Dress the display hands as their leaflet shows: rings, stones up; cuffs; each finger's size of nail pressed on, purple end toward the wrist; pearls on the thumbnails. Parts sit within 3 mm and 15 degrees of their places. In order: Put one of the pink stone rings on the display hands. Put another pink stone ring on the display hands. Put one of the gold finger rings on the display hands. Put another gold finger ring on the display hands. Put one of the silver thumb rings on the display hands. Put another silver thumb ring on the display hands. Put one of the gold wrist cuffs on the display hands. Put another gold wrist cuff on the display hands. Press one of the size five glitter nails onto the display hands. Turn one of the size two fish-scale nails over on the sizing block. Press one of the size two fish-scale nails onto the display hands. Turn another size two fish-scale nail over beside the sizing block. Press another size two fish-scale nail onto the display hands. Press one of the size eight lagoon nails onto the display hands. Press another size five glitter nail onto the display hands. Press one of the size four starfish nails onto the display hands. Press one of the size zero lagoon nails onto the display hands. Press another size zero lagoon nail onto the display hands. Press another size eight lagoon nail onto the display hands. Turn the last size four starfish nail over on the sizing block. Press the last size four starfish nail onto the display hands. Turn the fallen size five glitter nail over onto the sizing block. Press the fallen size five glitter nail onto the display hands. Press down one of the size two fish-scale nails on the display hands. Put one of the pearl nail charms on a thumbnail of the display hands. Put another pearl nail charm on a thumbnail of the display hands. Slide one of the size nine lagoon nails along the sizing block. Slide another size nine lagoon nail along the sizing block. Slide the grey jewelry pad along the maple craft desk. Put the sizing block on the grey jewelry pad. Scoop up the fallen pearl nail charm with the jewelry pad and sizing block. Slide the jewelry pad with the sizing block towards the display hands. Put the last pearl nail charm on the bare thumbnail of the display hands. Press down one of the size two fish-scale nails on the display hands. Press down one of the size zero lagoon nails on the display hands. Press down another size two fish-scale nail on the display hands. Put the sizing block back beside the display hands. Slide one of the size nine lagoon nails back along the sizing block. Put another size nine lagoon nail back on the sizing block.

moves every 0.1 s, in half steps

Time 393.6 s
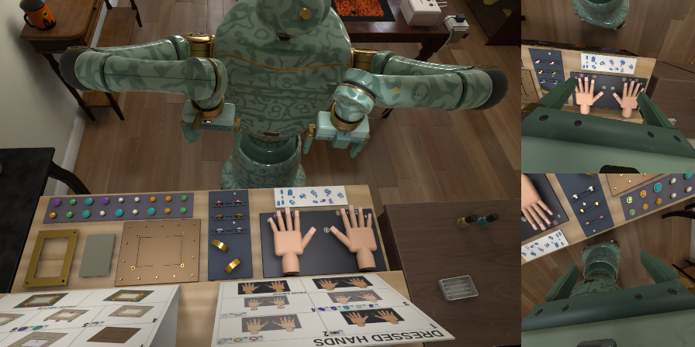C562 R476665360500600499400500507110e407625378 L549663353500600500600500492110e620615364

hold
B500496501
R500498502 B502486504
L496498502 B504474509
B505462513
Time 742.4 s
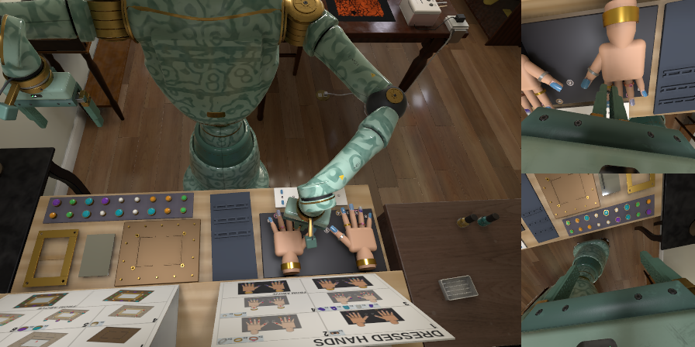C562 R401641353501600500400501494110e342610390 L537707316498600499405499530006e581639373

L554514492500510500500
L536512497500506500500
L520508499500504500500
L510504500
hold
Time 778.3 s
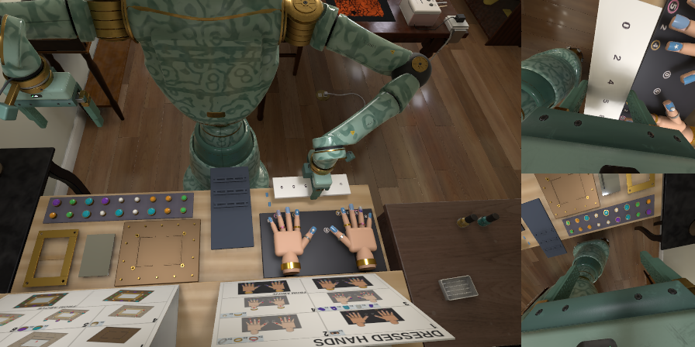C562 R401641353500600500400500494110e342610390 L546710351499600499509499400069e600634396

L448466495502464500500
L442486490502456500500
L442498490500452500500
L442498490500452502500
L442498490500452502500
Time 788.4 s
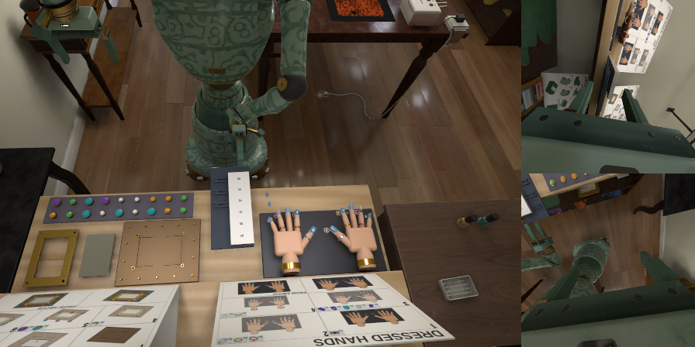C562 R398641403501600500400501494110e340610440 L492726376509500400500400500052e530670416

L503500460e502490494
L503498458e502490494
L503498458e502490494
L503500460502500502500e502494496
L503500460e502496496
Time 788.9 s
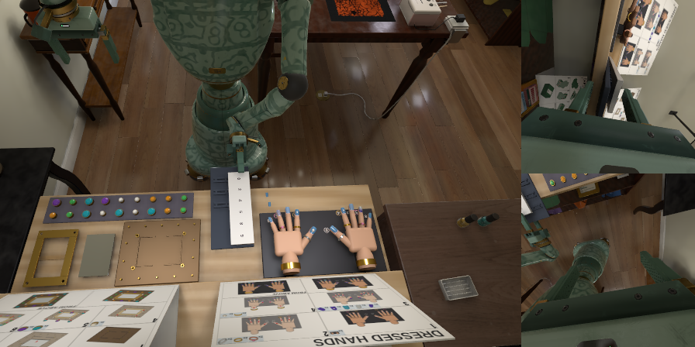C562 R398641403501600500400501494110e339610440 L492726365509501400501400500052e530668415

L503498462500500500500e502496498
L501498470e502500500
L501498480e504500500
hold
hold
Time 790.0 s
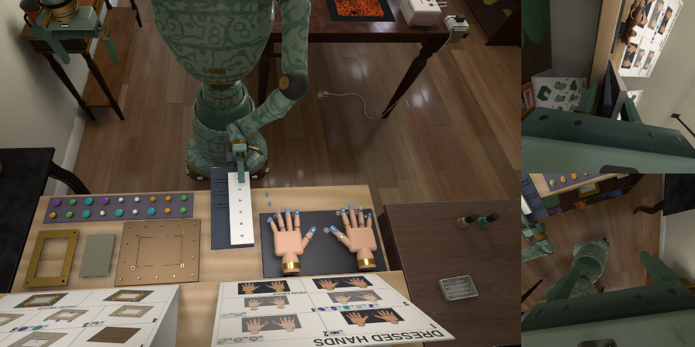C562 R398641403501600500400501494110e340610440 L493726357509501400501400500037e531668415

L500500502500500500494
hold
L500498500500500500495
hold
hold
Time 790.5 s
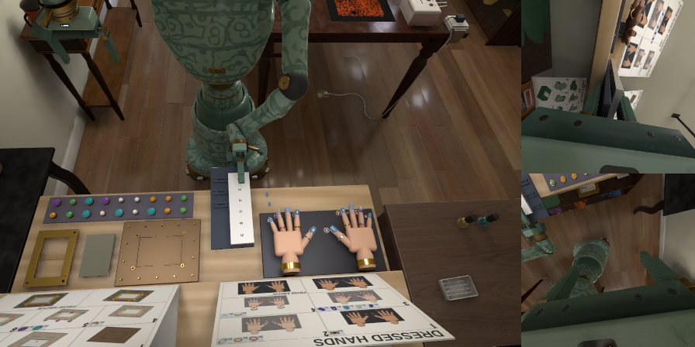C562 R398641403501600500400501494110e340610440 L493726358509501400501400499026e531668415

L502500500500500500495
hold
hold
L500502500500500500490
hold
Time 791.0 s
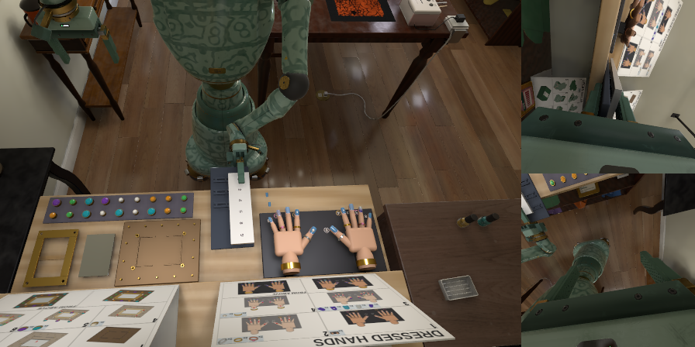C562 R398641403501600500400501494110e339610440 L493726357509500400501400500023e531668415

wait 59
L502498502
L502492502e512500500
L500486502e516498500
L500482500e516498502
L500482500e514500504
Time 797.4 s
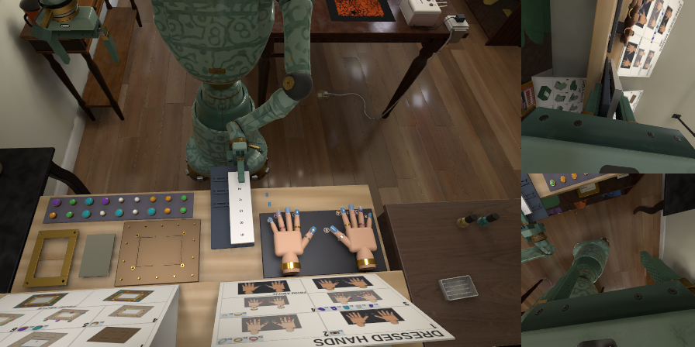C562 R398641403501600500400501494110e340610440 L493724357509502400500400498023e534667414

L500486500e512502504
hold
hold
L498496502
hold
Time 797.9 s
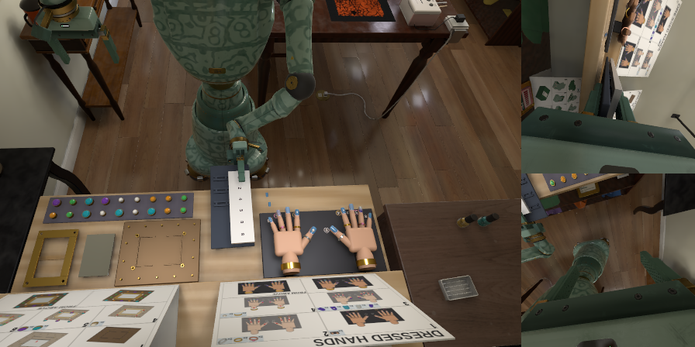C562 R398641403501600500400501494110e339610440 L493722357509501400500400499023e536667415

hold
hold
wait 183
L500484504500500500500e514500502
L498470506e528496501
L498452510500500502500e540492501
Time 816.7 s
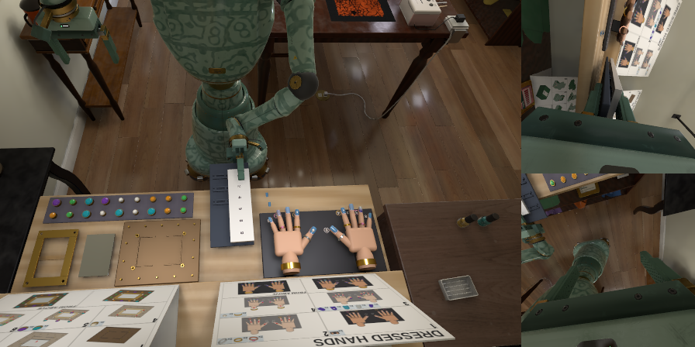C562 R398641403501600500400501494110e339610440 L492720358509503400500400497023e539667415

L496438514504502502500e546482497
L493426520512502502500e546464491
L491422528522502501500e542452487
L489420536530502503500e542448487
L487420540534504503500e538448489
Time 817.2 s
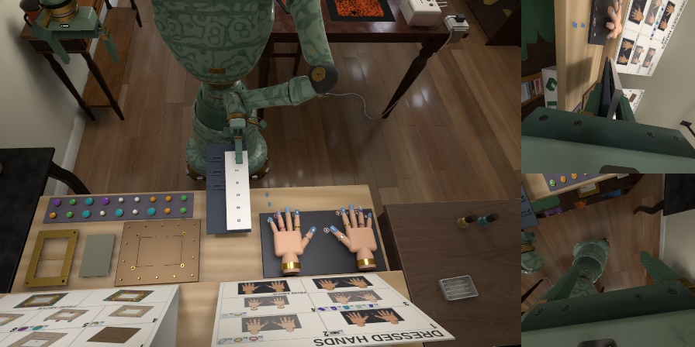C562 R398641403501600500400501494110e339610440 L490701365506523403502403477023e551656412

L489422540536504503500e532450491
L489426538536504503500e526450493
L491436536538506501500e520448493
L493444534538508501500
L495452534540510501500
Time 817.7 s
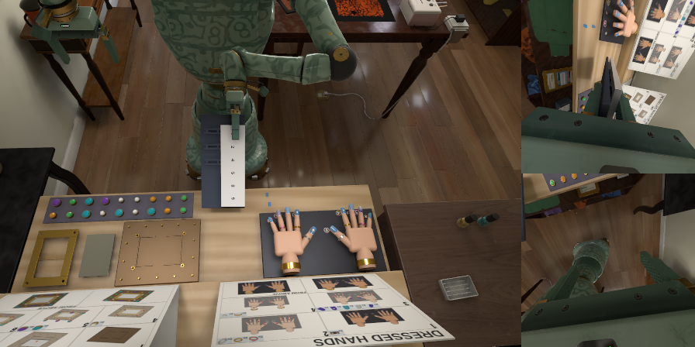C562 R398641403501600500400501494110e339610440 L488683376501559419500419441023e558641410

L497458532540510499500
L499464532540510499500
L499472532538510499500
L501484532538512499500
L503496534540512497500
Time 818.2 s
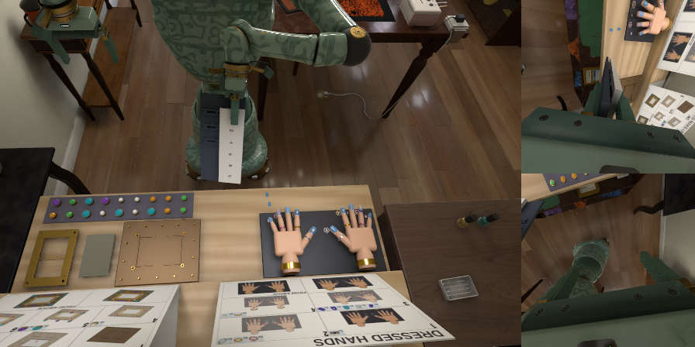C562 R398641403501600500400501494110e339610440 L487675385495586449490449415023e563628410

L507514536540512495500
L511532536538514495500
L515556534534516495500
L517574530526514495500
L517586520514512498500
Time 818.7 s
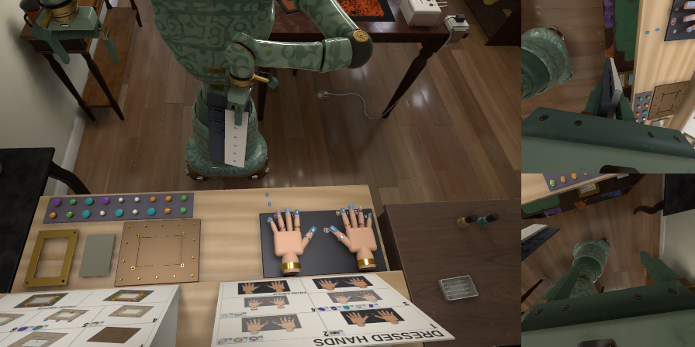C562 R398641403501600500400501494110e339610440 L491687394495598482475481405023e565634412

L514592512506510500500
L516596510502508500500
L516594510502508500500e513572530
L516594510502508500500
L516594508502508500500
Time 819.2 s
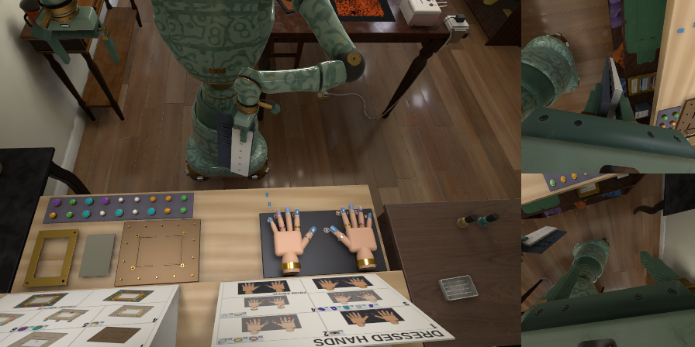C562 R398641403501600500400501494110e339610440 L495714396494599485467484407023e568653419

L514594508502508500500
L514594508500508500500
L516592508500508500500
L516590508502508500500
L512578508502508500500
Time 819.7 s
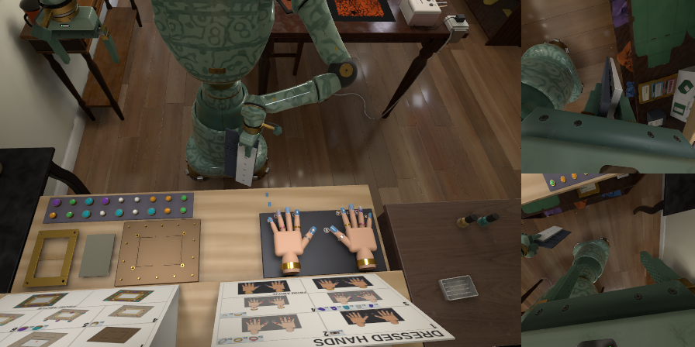C562 R398641403501600500400501494110e340610440 L499740397493599487460485409023e568666427

L510564508500506500500
L506542504
L504524502500502500500
hold
L500500502
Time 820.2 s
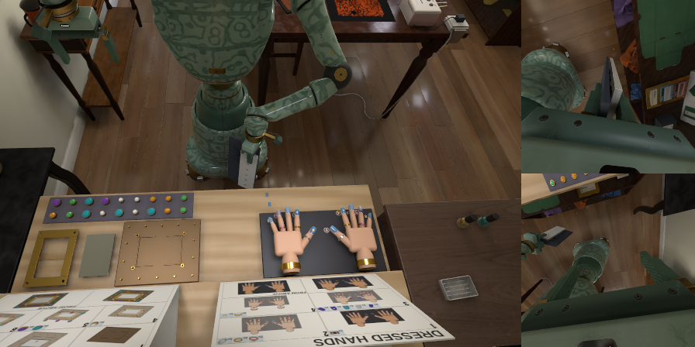C562 R398641403501600500400501494110e340610440 L501751398493599488457486411023e567671430

hold
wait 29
L500498500
R500504500 L500502500
R500512500e500512498 L500510502e502514500
R500520500e500524494 L500518502e504526500
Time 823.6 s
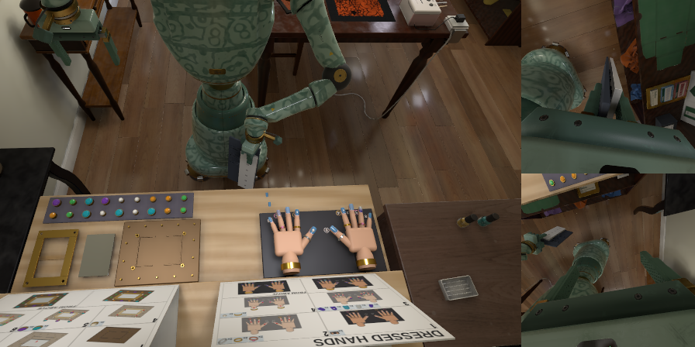C562 R398643403501600500400501494110e339611440 L500753398493599487457486411023e567672430

R500528500e498532492 L500526500e506536498
R500534500e498538492 L500532500e506542498
R500540502e498544490 L500540502e506548498
R500548500502500500500e498548490 L500546502502500502500e504552498
R500552500e496550490 L498550502e502554498
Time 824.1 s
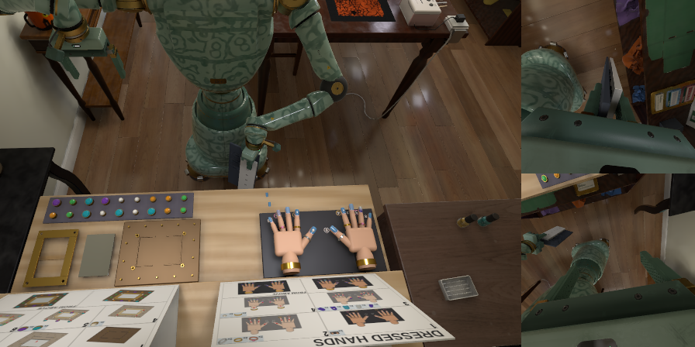C562 R398655402500600501400500494110e339622437 L500765398493599488457486411023e568685430

R500548500e496548492 L500546500e502550496
R500540502e496546492 L500540502500500500500e504546494
R502536502e498544490 L500534502e506544494
R502536500e498542490 L498534502e506546494
R500540500e498544490 L500538500e506548494
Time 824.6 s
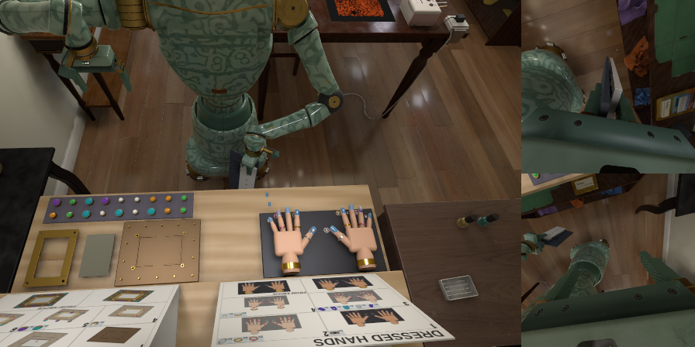C562 R399666402501600501400501494110e338635435 L500777398493599488457487411023e569698428

R500544502e496548490 L500540500e506550494
R500540502e498548490 L500538502e506548494
R500538500e498546488 L500540502e506548494
R500540500e498546488 L498538502e506548494
R500542502e498546488 L500540500e506548494
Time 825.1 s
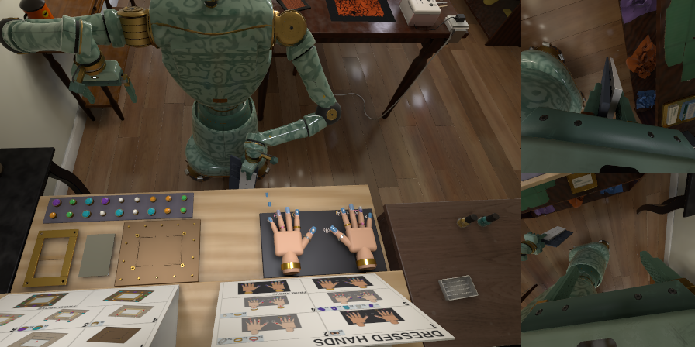C562 R399678402501600501400501494110e337648432 L500788398493599488457487411023e570712426

R500540502e498546488 L500538500e506548494
R500540500e498546488 L500538502e506548494
R500540500e498546488 L498538502e506548494
R500540502e498546488 L498540502e504550494
R500538502e498546488 L500536500e506548494
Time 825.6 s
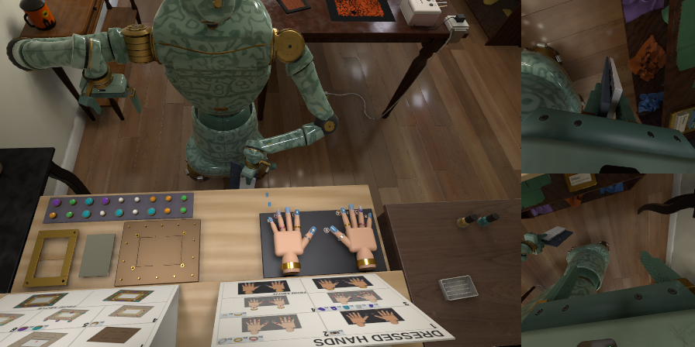C562 R398690402501600501400501494110e336661429 L500800398493599488457487411023e571725425

R500540502e498546488 L500536500e506548494
R500540502e498546488 L500538502e506548496
R500540502e498546486 L500540502e504548496
R502538502e498544486 L500538500e504548496
R500538502e498542486 L500534500e506548496
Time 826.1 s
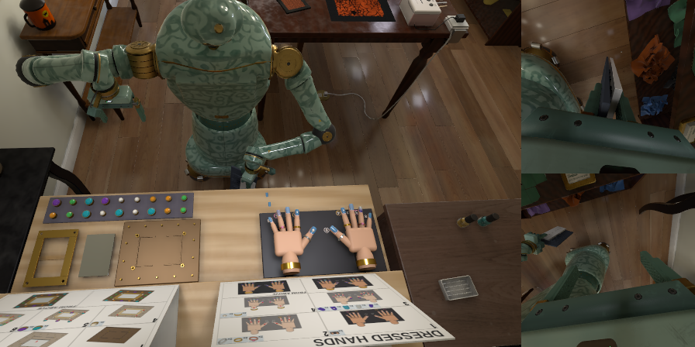C562 R399701402501600501400501494110e336673426 L500811398493599488457487411023e572739423

R500538502e498546488 L500536502e506548496
R500538502e498546486 L498536502e504548496
R500538502e498544486 L498536500e504548498
R500538502e498544486 L500536500e504548498
R500540498502500500500e500544484 L500534500e504548498
